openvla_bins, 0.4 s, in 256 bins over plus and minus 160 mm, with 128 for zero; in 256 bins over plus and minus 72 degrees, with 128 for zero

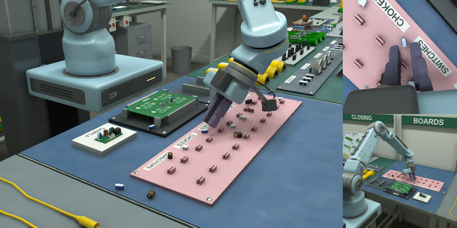R 83 12 730, -51 85 11, -40 -35 85, 14. Base. Camera 319, 0 -92 -38

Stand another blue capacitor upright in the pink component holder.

124 136 130 128 127 128 49 128 128 128
